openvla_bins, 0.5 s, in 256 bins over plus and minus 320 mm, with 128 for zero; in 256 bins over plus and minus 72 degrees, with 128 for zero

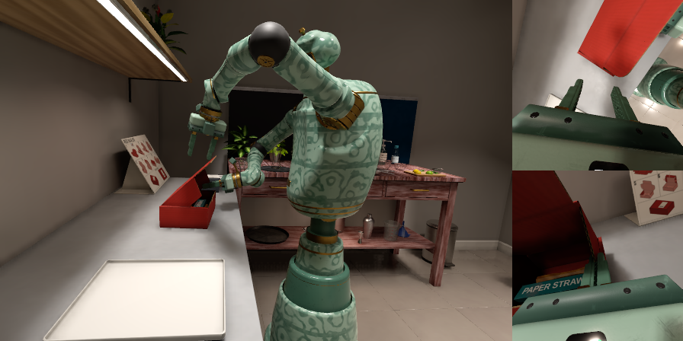R -214 65 1238, -98 18 0, -3 -16 99, 2. L -184 -55 955, -30 91 28, 90 18 39, 52. Base. Camera 384, 5 -98 -17

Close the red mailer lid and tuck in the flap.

128 128 128 128 128 128 1 114 124 179 112 155 119 133 128 128 128
